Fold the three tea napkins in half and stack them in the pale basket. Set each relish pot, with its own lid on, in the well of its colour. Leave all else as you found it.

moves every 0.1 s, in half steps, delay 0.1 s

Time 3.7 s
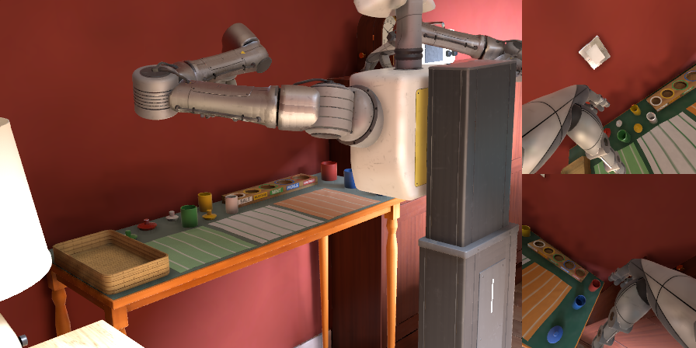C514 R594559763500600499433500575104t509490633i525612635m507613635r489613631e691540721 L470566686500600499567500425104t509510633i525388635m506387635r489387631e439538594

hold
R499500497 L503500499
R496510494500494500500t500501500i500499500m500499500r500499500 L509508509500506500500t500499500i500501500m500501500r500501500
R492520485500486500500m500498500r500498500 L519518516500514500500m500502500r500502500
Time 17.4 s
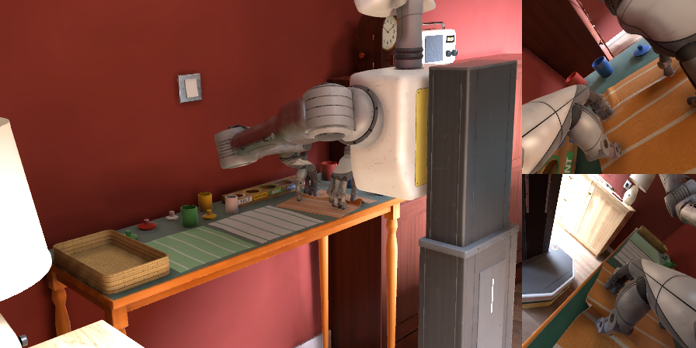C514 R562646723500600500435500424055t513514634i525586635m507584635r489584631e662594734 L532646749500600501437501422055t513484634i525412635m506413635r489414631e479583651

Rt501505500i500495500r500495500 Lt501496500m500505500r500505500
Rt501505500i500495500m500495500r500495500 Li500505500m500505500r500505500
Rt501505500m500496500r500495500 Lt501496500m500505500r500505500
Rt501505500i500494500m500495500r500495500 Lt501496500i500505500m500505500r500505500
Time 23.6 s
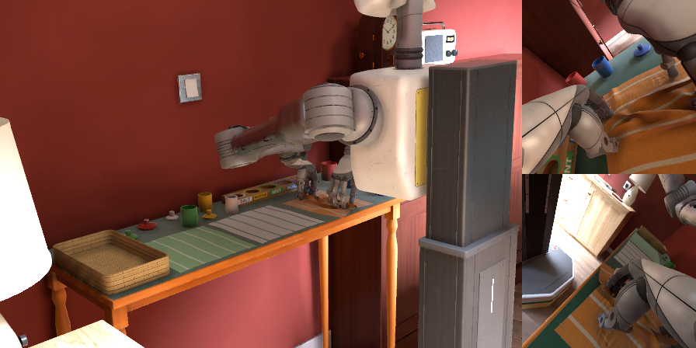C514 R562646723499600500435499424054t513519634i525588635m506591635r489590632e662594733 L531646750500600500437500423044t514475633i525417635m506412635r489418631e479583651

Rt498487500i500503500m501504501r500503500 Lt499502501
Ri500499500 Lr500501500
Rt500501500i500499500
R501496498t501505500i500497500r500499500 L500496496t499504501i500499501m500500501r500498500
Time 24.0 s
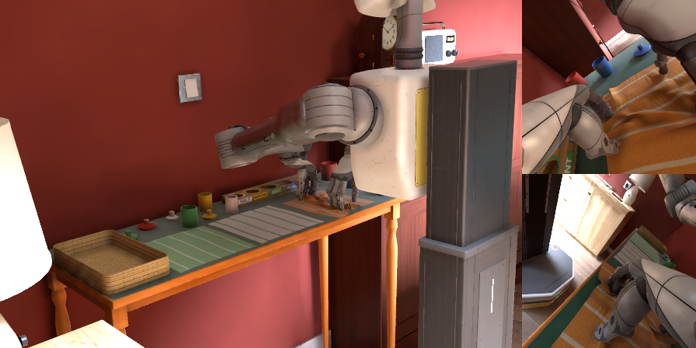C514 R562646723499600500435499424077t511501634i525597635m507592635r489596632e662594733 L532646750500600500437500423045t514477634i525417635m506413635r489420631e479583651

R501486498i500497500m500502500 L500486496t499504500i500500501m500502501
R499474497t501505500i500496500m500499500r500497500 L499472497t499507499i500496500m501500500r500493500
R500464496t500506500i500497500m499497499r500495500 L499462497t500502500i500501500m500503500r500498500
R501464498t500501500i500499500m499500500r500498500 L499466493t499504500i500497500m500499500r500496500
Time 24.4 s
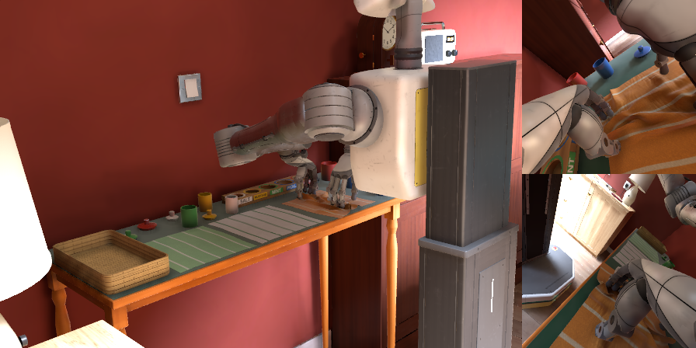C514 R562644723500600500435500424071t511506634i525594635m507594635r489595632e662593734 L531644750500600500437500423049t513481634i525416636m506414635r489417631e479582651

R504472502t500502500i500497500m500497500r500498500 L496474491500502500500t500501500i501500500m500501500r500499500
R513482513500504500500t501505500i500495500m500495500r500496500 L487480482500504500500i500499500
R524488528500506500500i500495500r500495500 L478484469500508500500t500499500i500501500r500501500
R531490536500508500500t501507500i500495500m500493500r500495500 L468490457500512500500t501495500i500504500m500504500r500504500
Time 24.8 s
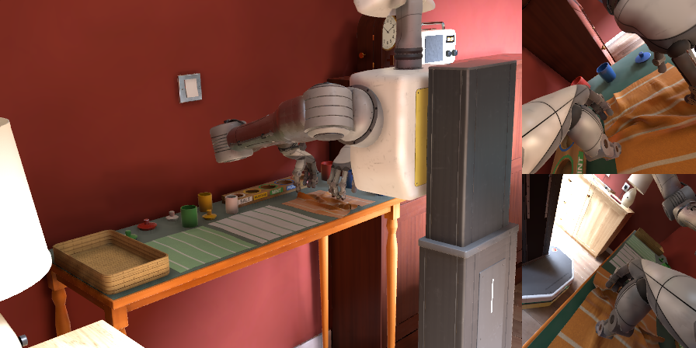C514 R564638724500600500435500424064t512510634i525590635m506590635r489591632e664589735 L530638748500600500436500423053t513484634i525415635m507415635r489414631e476579650

R533492541501510498500i500495500r500495500 L466492452498512499500t500494500i500503500m500501500r500506500
R528494539501510498500t501507500i500495500m500495500r500495500 L472494454498512499500t500500501i500501500r500502500
R517496533500508500500t501504500i500495500m500495500r500495500 L482496460500510500500t500499500i500502500m500502500r500501500
R500498531500508500500t501506500i500495500m500495500r500495500 L497500461500508500500t501496500i500505500m500505500r500504500
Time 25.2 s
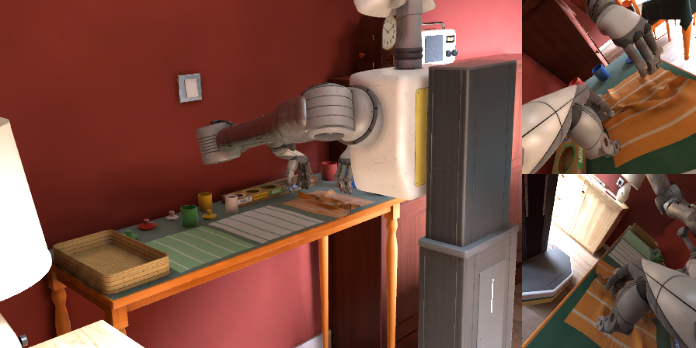C514 R570637733500600500430500429050t513518634i525584635m506583635r489584632e670584734 L524636739500600500429500429046t514480634i525418635m507417635r489419631e467578643

R485502530i500495500m500495500r500495500 L511502461498506499500r500505500
R475506532503504499500i500495500m500495500r500494500 L523506460498504499500t501495500i500505500m500505500r500505500e490502488
R470510537503504499500t500503500i500495500m500495500r500495500 L526510457500504500500t501496500i500505500m500505500r500504500
R470514532500504500500t500503500i500496500 L527514460t500499500i500501500m500501500
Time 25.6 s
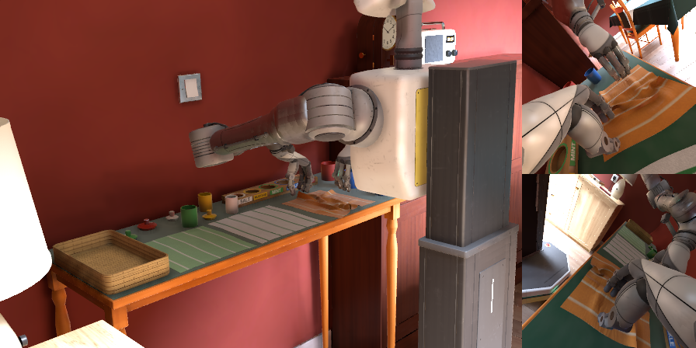C514 R568637740500600500427500432038t514523634i525577635m506577635r489577632e667585735 L525637731500600500426500432037t514476634i525423635m506422635r489423631e464579639

R477518524t501504500 L522518469t501489497i499507498m500503499
R485520517t500501500 L515522479t500499500i500501500m500502500
R491524509t500507499i500495499m500497500 L510526485t500495499i500503500m500502500
R494524504t500501500i500499500m500499500 L507524490t499505501i500497501m500499500
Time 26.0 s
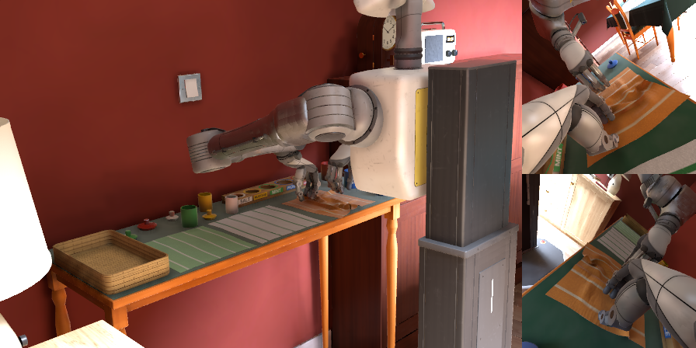C514 R563641746500600499426500433031t515526634i525574635m506574635r489574632e661589737 L530641725500600500425500433025t516469633i525429634m506426635r489426631e463583636

R495520502t500503500i500498500 L504520493t500502501i500499500m500500501
R498510499t500499500i500502500m500501500 L503510495m500501500
Rt500499500i500502500m500501500 Lm500501500
hold
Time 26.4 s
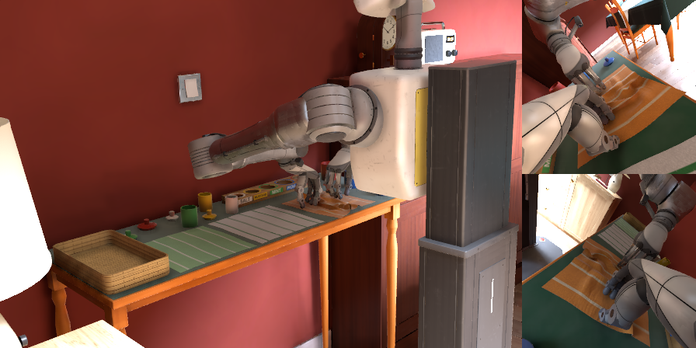C514 R562646747500600500426500433026t515529634i525571635m506572635r489574632e659591736 L531646724500600500425500433030t515472634i525427635m506426636r489426631e463586635

hold
L499500497
R499500497
L499502497
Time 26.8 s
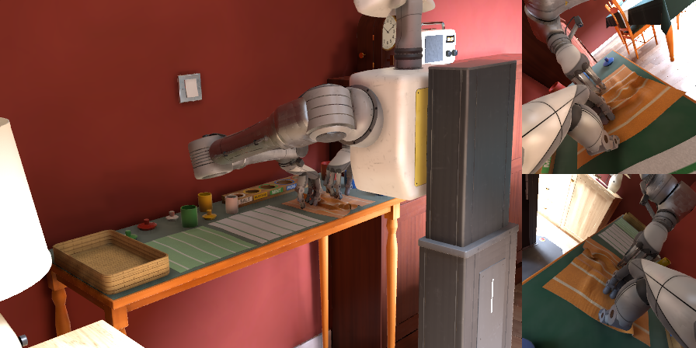C514 R562646747500600500426500433029t515528634i525573635m506573635r489574632e660591736 L531646724500600500425500433029t515472634i525427635m506427635r489426631e463586635

R499500497
R501500498
R501502498 L502500496
hold
R503502499t500499500 L497500496
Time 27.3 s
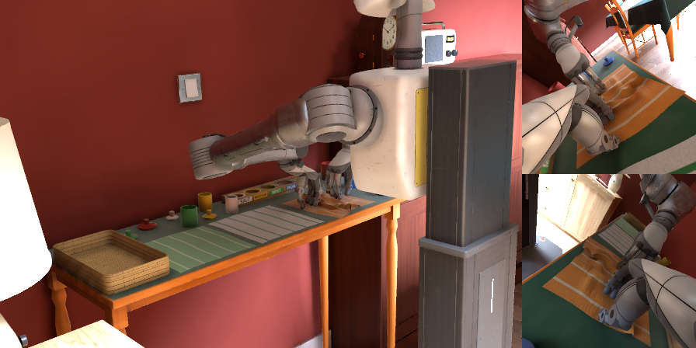C514 R562646747500600500426500433029t515528634i525573635m506573635r489574632e659591736 L531646723500600500425500433029t515472634i525427635m506427635r489426631e464586635

R505502503t500503500i500498500m500499500r500496500 L493500496
R507502504t500507499i500496499m500498499r500494500 L491500495
R509502505t500509498i499494498m500497499 L491500495t500501500
R509502505t500506499i499495499 L491502495
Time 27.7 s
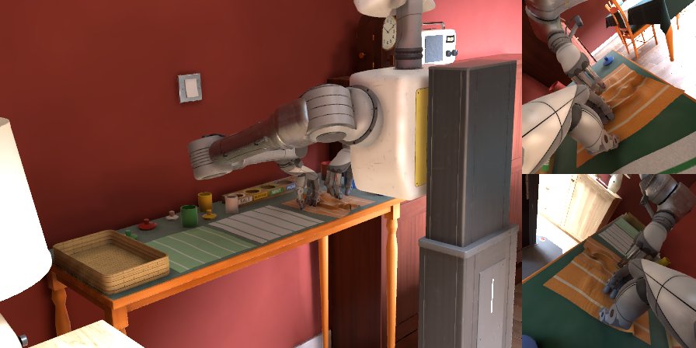C514 R562646748500600500426500433026t515531633i525574635m506572635r489571632e660591736 L530646723500600500425500433028t515471634i525427635m506427635r489426631e463586634

R507500504t499501500i500499500m500499500r500498500 L491502495
R507500504t499497501m500500501 L489500495t500502500
R507502504t499496501 L489500495t500502500
R509502505i500500501r500499500 L489500495t500502500
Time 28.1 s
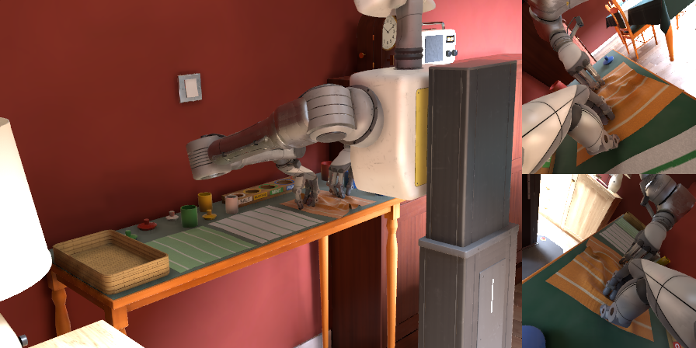C514 R564646749500600500426500433019t516536633i525571634m506571635r489567632e661591736 L529646723500600500425500433029t515471634i525426635m506426635r489426631e462586633

R509502505t499497501 L491502495t500502500i500502500
R509504505t499497501 L491502495
R509504505m500499500r500499500 L491500495t500502500i500501500
R507504504 L493502496t500496500i499503500m500501500r500504500
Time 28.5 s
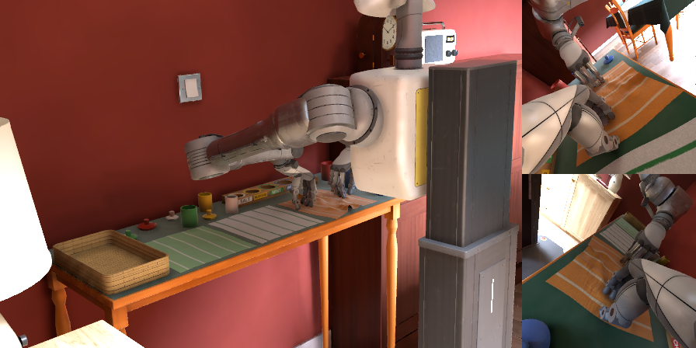C514 R565646751499600500426499433024t516532634i525573636m506571635r489566632e661590736 L527646722500600500425500433030t515473634i525426635m506426635r489426631e461585632

Lt501491498i499505499m500502499r500505500
L496502498499500502500t500500501i500501500m500499500r500501500
Lt500503501m500499501r500497500
Lm500499501
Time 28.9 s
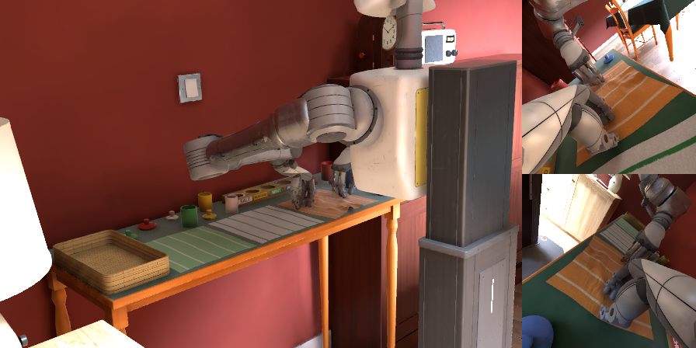C514 R566646751500600500426499433024t516532634i525574636m506570635r489566632e662590736 L526646722500600500425500433024t516468633i525427635m506428635r489430631e461585632

hold
hold
R503496499r499501500 L498494499t500502500
R504486497t500498500m500501500r499503500 L497484501i499501500
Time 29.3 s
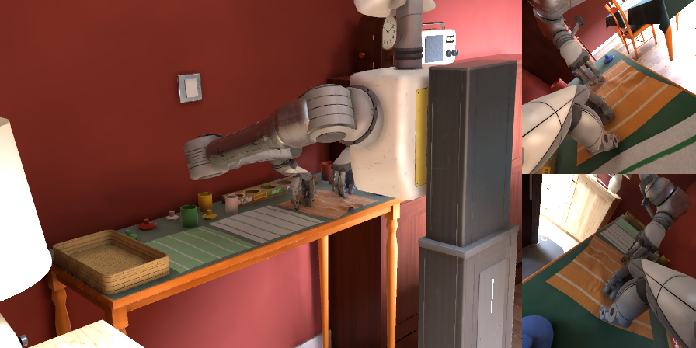C514 R566646751500600500426499433024t516532634i525574636m506570635r489566632e662590736 L526646722500600500425500433028t515471634i525426636m506427636r489426631e461585632

R504474493t499496500i500501499m500503500r500508500 L496472503i499500500
R505466489i500503500r500508500 L494466504
R509470478 L492470512i500499500
R513478466m500501500 L492478521
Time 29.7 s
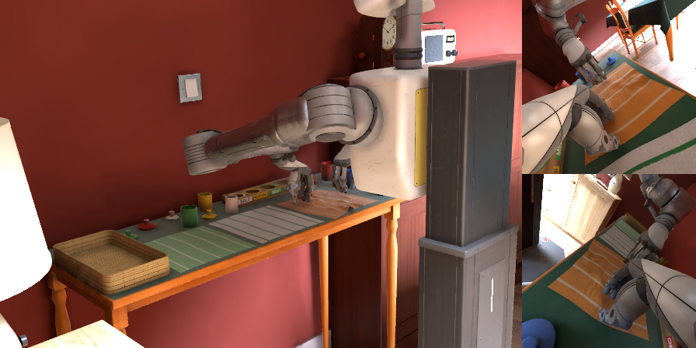C514 R567641750500600500426500433029t515528634i525573635m506573635r489574632e663587736 L525641723500600500425499433030t515473634i524427636m506427636r489426631e460582633

R516484454 L495484533
R515488443500500500500 L497486541
R510490440 L504490545
R503494441 L508494542
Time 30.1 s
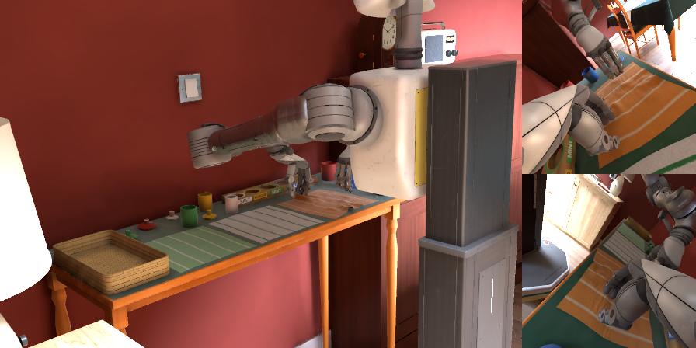C514 R570638740500600501426501433030t515528634i525574636m506574635r488575632e669584734 L524638731500600499425499434030t515473634i524426636m506427636r489426631e463579638

R493498452500500500500 L515496537
R484500461 L520498532
R476504463 L527504531
R471508461500498500500 L531508531
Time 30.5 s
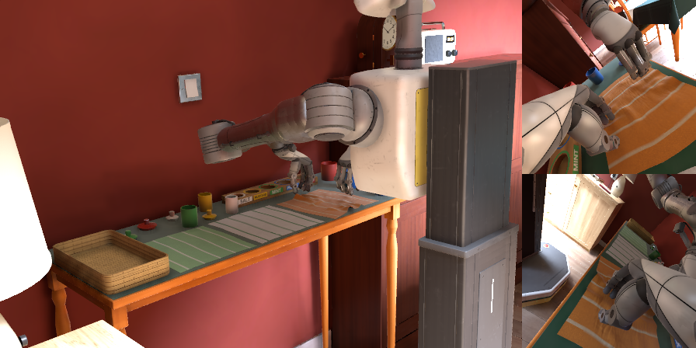C514 R568638731500600501426501433030t515528634i525574636m506574635r488575632e671585733 L527638740500600499425499433030t515473634i524426636m506427636r489426631e469578645

R471510465 L533510528502498501500
R472508470 L530508524
R477508475 L524506519
R481506479500498500500 L518506513
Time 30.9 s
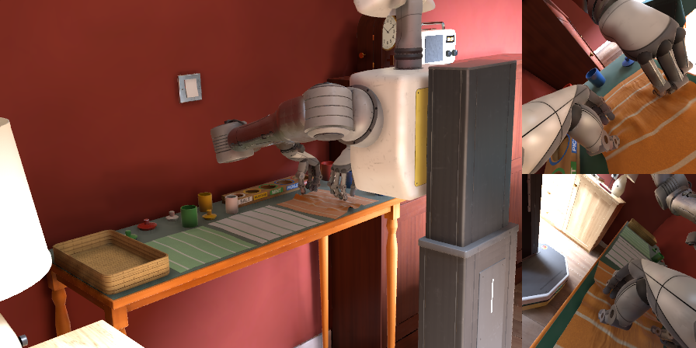C514 R562640724501600501426501433030t515528634i525574636m506574635r488575632e666590734 L534640746499600499426499433030t515473634i524426636m506427636r489426631e477580651

R490504488 L510504507501498498500
R496500494
hold
hold
R499504497 L500504496
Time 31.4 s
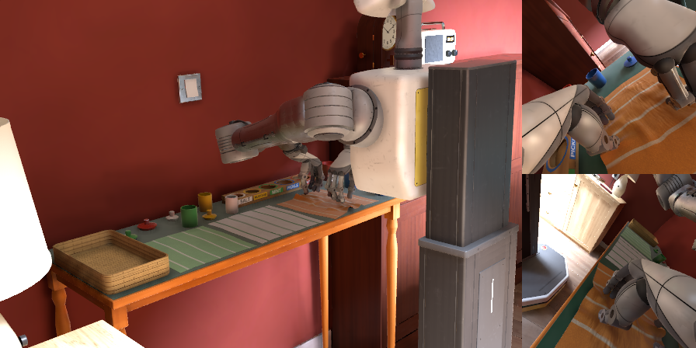C514 R561641722501600501427501432030t515528634i525574636m506574635r488575632e663593734 L536641748500600500426500432030t515473634i524426636m506427636r489426631e480580653

R499508497 L503510495502500501500
R499512497499500502500 L503512495
R499512497 L500510496
R499510497 L500510496e504500502
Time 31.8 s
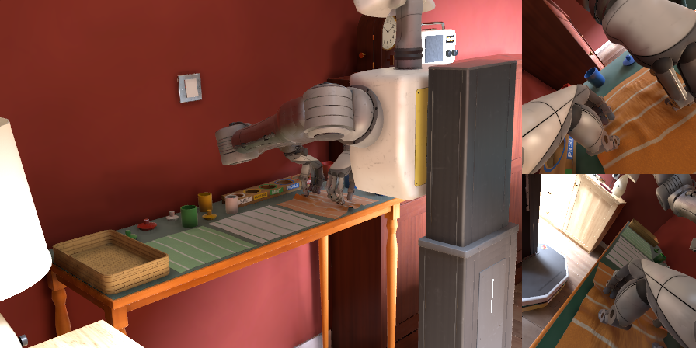C514 R560643722500600500427500432030t515528634i525574636m506574635r488575632e663594733 L536643748500600500426500432030t515473634i524426636m506427636r489426631e480582653

R499510497 L500510496
L500506496
hold
R500498496500500500500
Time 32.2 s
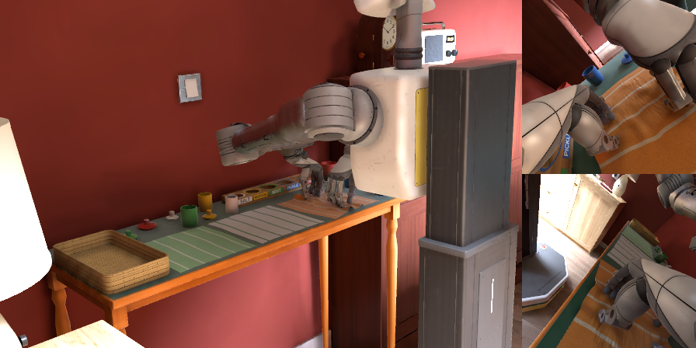C514 R560646722500600500427500432030t515528634i525574636m506574635r488575632e663595733 L536645747500600500426500432030t515473634i524426636m506427636r489426631e480582652

hold
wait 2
L499500497
R501500498 L501502498
R501504498 L501504498
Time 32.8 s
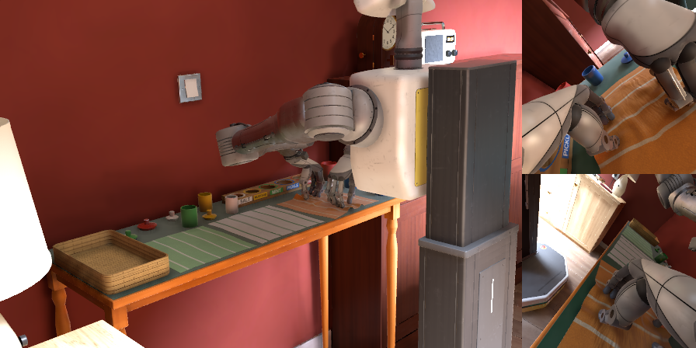C514 R560646722500600500427500432030t515528634i525574636m506574635r488575632e663595733 L536646747500600500426500432030t515473634i524426636m506427636r489426631e480582652

R499506497 L500504496
R499504497 L500506496m500499500
R499506497 L499506497i501500500
hold
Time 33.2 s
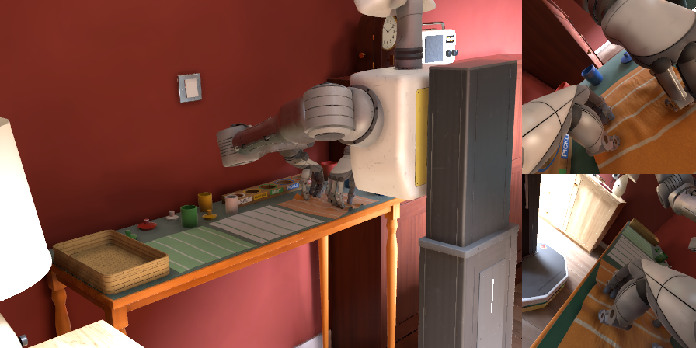C514 R560646722500600500427500432030t515527634i524573635m506574635r488575632e663595733 L536646747500600501426500432030t515473634i524426635m506427635r489426631e480583652

Ri501501500
Rt501503500i501497500m500497500r500496500 Lt501496500i500503500m500503500r500503500
R500504500t501505500i500496500m500496500r500494500 Lt501495500i500505500m500505500r500505500
Rm500496500 Lm500505500r500505500
R501506498t501505500i500495500m500495500r500494500 L500504496t501494500i500506500m500505500r500505500
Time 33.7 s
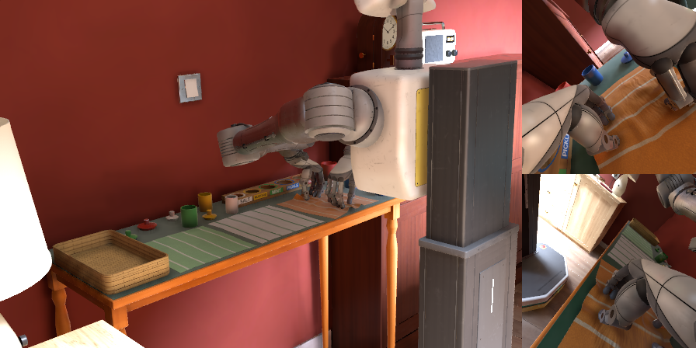C514 R560646722500600500426500432028t515528634i525572635m506571635r488571632e663595733 L536646747500600500427500432028t515472634i525427636m506429635r489429631e481583653

Rt501505500i500494500m500495500r500494500 Lt501495500i500506500m500505500r500505500
R501504498i500499500m500495500r500494500 Lt501495500i500506500m500505500r500505500
Rt501505500m500495500r500494500 Lt501495500i500502499m500505500r500505500
Rt501504500m500495500r500494500 L497506496499500502500t501495500m500505500r500505500
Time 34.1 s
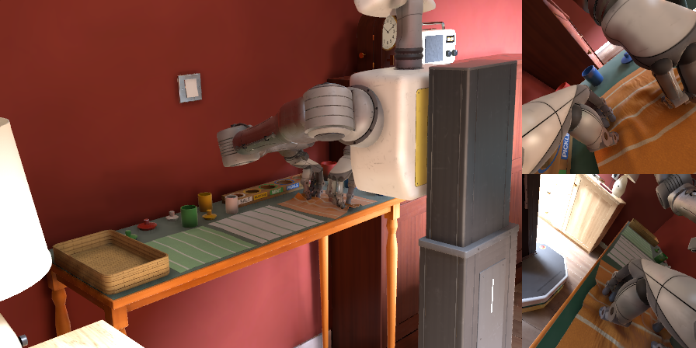C514 R560646722499600500427499432018t516533634i525571636m506565635r488564632e663595733 L536646747500600501426501432016t516466634i525431636m506435636r489435631e481583653

Rt501505500m500495500r500494500 Lt501495500m500506500r500505500
Rt501505500m500495500r500494500 Lt501495500m500506500r500505500
R501506498t501506500m500495500r500494500 L499504497t501494500m500506500r500505500
Rt501507500m500495500r500495499 Lt500499499i500499500m500506499r500505500
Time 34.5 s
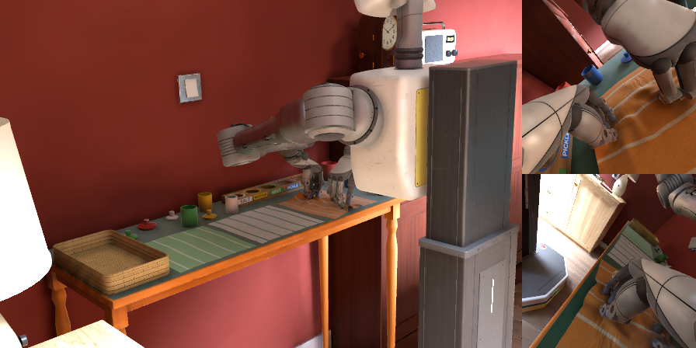C514 R560646722500600500427500432014t516536635i525572636m506559635r488557632e663595733 L536646747499600500427500432008t516462635i525432635m506442636r489441631e481582653

Rt500502499m500495500 Lt501497499m500503499
Rm500495500 L501502498t502483495i499507499m500504498r500499500
R500506496t502517495i499491498m500497498r500505500 Lt504470488i498515495m499506496r500498500
R500504496t504531488i498484495m500495496 Lt505463482i497519493m499509495
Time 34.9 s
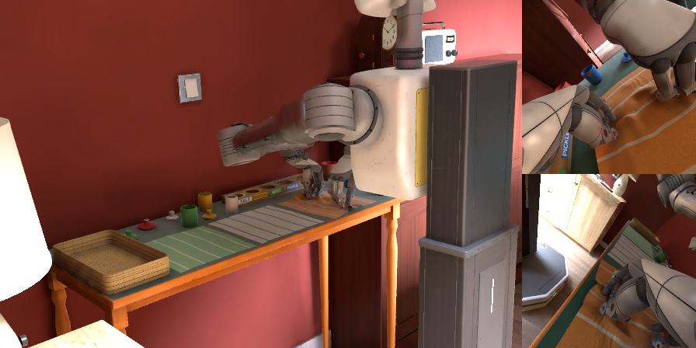C514 R560646722500600501427500432009t516537635i525571636m506553636r488552631e663595733 L536646747499600500426499432003t517459634i525433635m507446635r489446631e481582653

Rt505539481i497479492m499492494 L500502496t504466482m499511494r500501500
Rt504533483i498486494 Lt504468483r500501500
Rt503530484 Lt504468483
Rt503529485 Lt504468483
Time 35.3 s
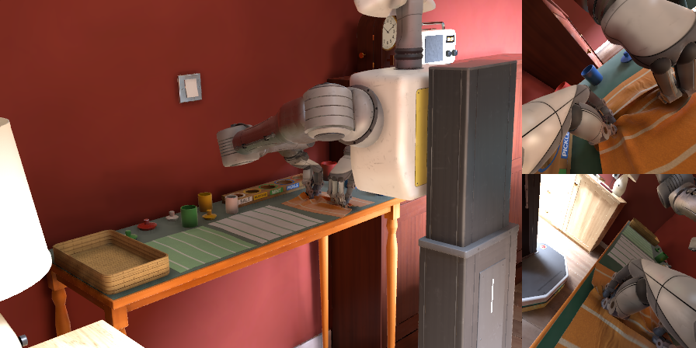C514 R560646722500600500427500432000t518548632i524562633m505555635r488557631e663595733 L536646747499600500426500432000t518453633i524438634m506445635r489445632e481583653

R501504498t503529484 Lt504468483i499515494m500512494
Rt503529484 L499504497t504468483
Rt503529484r500499500 Lt504468483i498515494
Rt503529484 L502504496t504468483r500501500
